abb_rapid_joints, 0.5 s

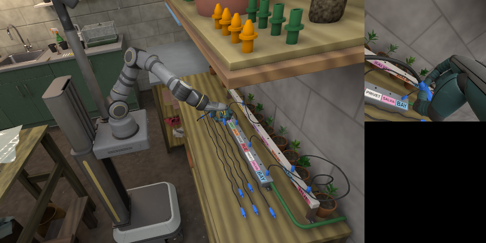R joints -19 34 -73 100 88 40 -73, 524 -287 253, 27 -12 -96, 89 -35 29, 2, tips 14 29 90, 15 49 92, 5 38 52. Torso joints 574. Base. Camera 308 -977 814, 5 80 -60, 98 -16 -13
MoveAbsJ [-19.2,33.6,-73.1,99.5,87.5,40.1,-73.4], vmax, fine, tool0;
g_MoveTo 1.9;
Set_thumb [14.3,28.6,89.8];
Set_index [15.3,48.5,91.8];
Set_middle [5.2,37.8,52.2];
Set_torso [573.8];
Set_base [0.0,0.0,0.0];

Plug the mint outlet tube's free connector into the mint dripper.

MoveAbsJ [-63.6,25.0,-94.6,117.9,86.6,23.4,-52.2], vmax, fine, tool0;
g_MoveTo 0.0;
Set_thumb [16.4,37.0,86.4];
Set_index [17.3,38.4,86.4];
Set_middle [5.2,37.7,51.8];
Set_base [0.0,-0.1,0.0];
